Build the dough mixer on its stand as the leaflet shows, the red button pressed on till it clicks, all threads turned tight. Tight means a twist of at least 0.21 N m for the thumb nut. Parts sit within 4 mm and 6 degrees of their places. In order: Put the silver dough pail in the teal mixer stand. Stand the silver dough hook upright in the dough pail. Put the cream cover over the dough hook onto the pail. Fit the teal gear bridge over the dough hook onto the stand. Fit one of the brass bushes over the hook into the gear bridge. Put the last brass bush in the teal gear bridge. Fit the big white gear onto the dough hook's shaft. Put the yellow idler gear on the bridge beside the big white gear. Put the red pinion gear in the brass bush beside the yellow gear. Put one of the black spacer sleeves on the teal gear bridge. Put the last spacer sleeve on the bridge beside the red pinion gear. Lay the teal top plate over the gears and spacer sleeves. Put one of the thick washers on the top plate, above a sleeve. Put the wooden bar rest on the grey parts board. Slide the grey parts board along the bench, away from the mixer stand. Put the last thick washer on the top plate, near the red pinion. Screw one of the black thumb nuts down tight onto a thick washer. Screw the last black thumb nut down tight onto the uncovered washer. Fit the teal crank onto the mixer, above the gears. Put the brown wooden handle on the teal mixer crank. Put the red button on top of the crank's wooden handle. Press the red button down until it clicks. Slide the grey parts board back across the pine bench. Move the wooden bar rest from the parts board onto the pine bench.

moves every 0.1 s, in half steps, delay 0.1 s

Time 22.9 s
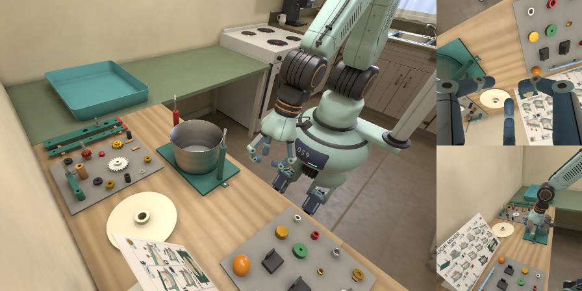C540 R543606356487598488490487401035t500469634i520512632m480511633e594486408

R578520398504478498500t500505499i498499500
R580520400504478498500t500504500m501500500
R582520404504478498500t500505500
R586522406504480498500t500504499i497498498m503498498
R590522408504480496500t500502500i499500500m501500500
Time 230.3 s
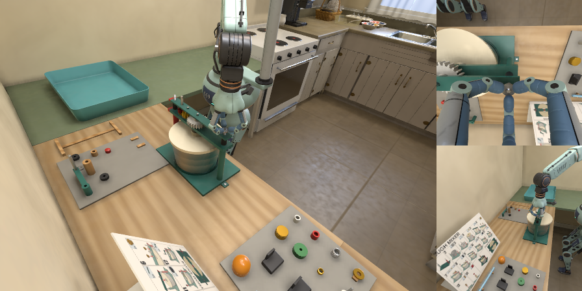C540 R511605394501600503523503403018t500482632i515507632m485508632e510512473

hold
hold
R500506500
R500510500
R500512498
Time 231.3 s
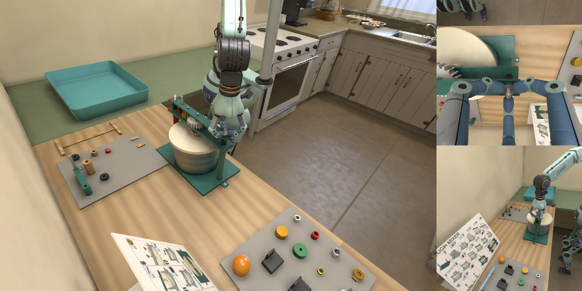C540 R511609394501600503523503403018t500482632i515507632m485507632e510513472

Ri494498497m506497497
Rt500503499i497499499m503499499
R500498500t500499500i501500500m499500500
R500496500t500497500i502501500m498501500
R500482500t500495500i504502500m495502500
R498466500t500492500i508505500m492505500
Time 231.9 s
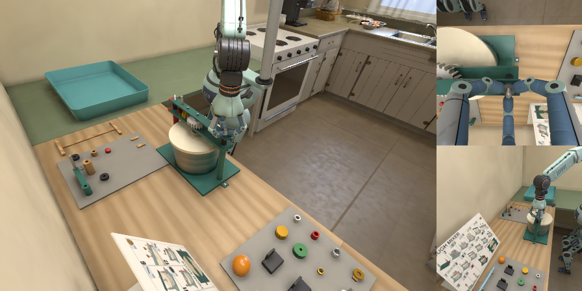C540 R511608394501600503523503403019t500481632i515507632m484507632e510513472

R488446504498498500500i507505500m494505500
R470436512498496500500m496504500
R434450526500492500500i502503500
R398472538500488500500
R382496544500486500500m500501500
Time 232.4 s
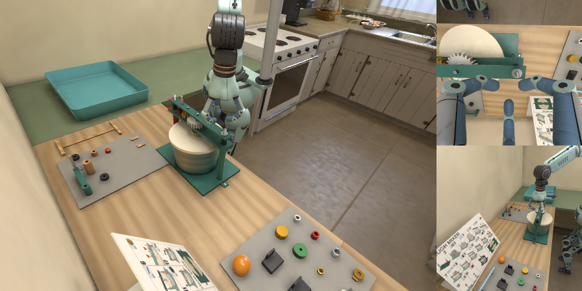C540 R503595397500600502526502403036t500474632i523512632m477512633e507506478

R382510546500486500500
R384520544500488500500
R384524544500490502500
R382528544500490502500
R384528544500488502500
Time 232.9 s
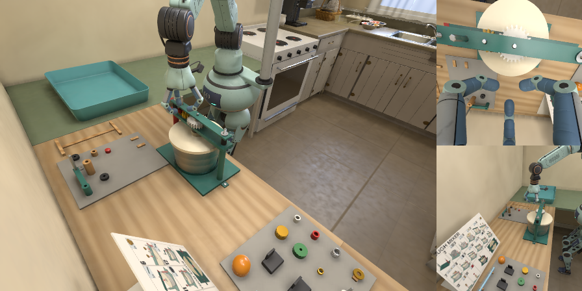C540 R471598409501600501537501407037t500473632i523513632m477513633e493503485

R386532544500488502500
R384534544500490502500
R384534544500492500500
R388534542500490500500
R386536542500490502500
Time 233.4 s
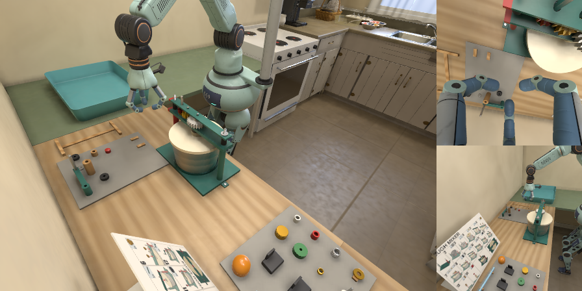C540 R439607421501600501547501412037t500473632i523513632m477513633e479507487

R386538544500490502500
R386540544498490502500
R388540542498490502500
R388542542500490502500
R390546542500490502500
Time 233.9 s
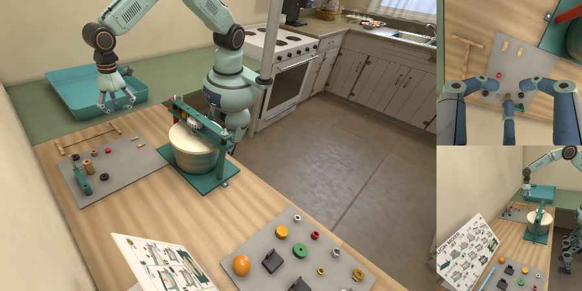C540 R408617433501600500555500417037t500473632i523513632m477513633e462518489

R392550540500490502500
R394554540498488502500
R400566538498488502500
R408576534500488502500
R436584524500490502500
